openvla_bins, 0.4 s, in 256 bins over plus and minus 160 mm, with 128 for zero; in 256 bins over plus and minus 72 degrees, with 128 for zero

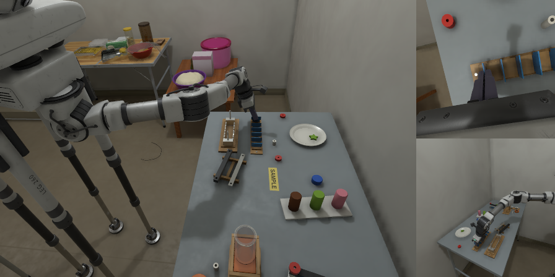R 219 -102 1152, 43 72 55, -12 65 -75, 1. Base. Camera 736, -9 -75 -65

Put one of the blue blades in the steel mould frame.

78 120 110 128 128 128 0 128 128 128
